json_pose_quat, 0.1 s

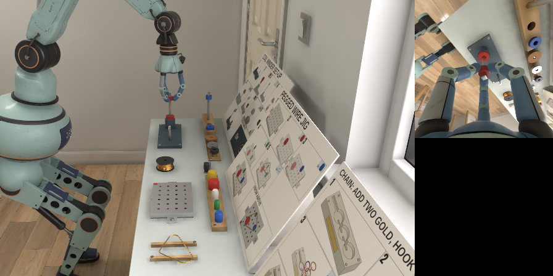R 437 -138 886, 1 -5 -100, 51 -86 4, 16, tips 0 -15 146, 14 8 146, -14 8 146. Base. Camera 482 -1576 1357, 6 91 -40, 100 -5 2
{"arm": {"position": [0.437, -0.138, 0.886], "rotation": [0.023, 0.964, 0.266, -0.002], "gripper": 0.016, "thumb": [0.000, -0.015, 0.146], "index": [0.014, 0.008, 0.146], "middle": [-0.014, 0.008, 0.146]}, "base": [0.000, 0.000, 0.000]}

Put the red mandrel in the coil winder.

{"arm": {"position": [0.437, -0.138, 0.882], "rotation": [0.025, 0.964, 0.266, -0.004], "gripper": 0.001, "thumb": [0.000, 0.000, 0.138], "index": [-0.006, -0.003, 0.133], "middle": [0.006, -0.003, 0.134]}}
